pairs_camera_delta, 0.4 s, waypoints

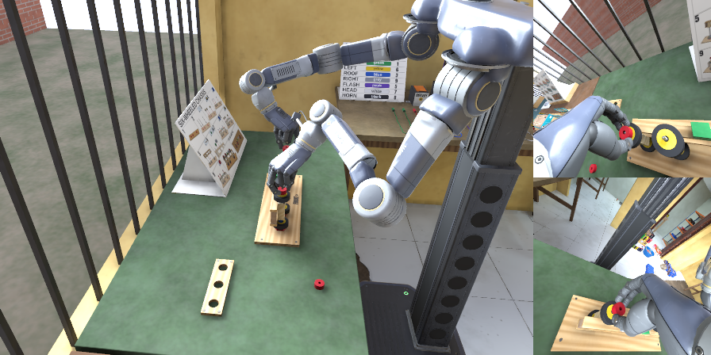R 65 -103 1306, 0 85 52, 92 21 -34, 19, tips 15 30 124, 24 64 125, 6 64 125, -10 43 56, -22 42 51. L 43 30 1120, -4 85 52, 88 -22 42, 19, tips 16 -27 125, 24 -60 126, 6 -62 125, -10 -43 56, -22 -42 51. Base. Camera 776, 1 -85 -53

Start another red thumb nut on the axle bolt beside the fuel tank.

R: position x=+0 y=+11 z=+6 grip=-15 thumb thumb_x=+1 thumb_y=+11 thumb_z=-3 index index_x=-1 index_y=-5 index_z=-2 middle middle_x=+0 middle_y=-6 middle_z=-2 ring ring_x=+0 ring_y=+0 ring_z=+0 little little_x=+1 little_y=-1 little_z=+0 | L: position x=+0 y=+0 z=+0 grip=-15 thumb thumb_x=+1 thumb_y=-14 thumb_z=-4 index index_x=-2 index_y=+8 index_z=-3 middle middle_x=+0 middle_y=+5 middle_z=-2 ring ring_x=+0 ring_y=+1 ring_z=+0 little little_x=+0 little_y=+0 little_z=+0 | base forward=+0 left=+0 turn_left=+0.0
